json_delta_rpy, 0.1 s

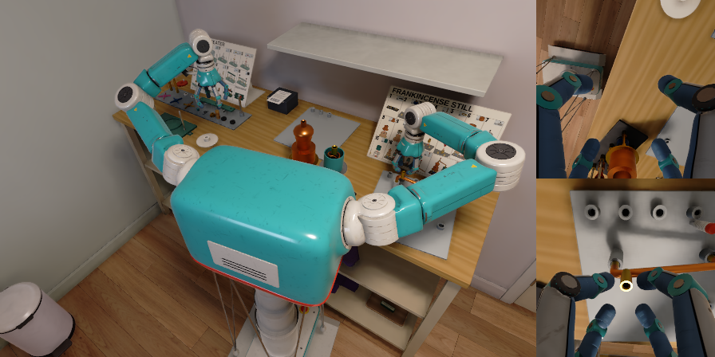R 473 -315 991, -1 0 -100, -76 -65 1, 32, tips 0 -23 123, 23 0 123, 0 23 123, -23 0 123. L 394 382 1177, 0 0 -100, 57 82 0, 80, tips 0 47 123, 47 0 123, 0 -46 123, -47 0 123. Base. Camera -469 -287 1798, 63 35 -70, 41 -91 -8

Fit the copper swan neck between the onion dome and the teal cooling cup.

{"right": {"position": {"x": 0.0, "y": -0.4, "z": -4.4}}}
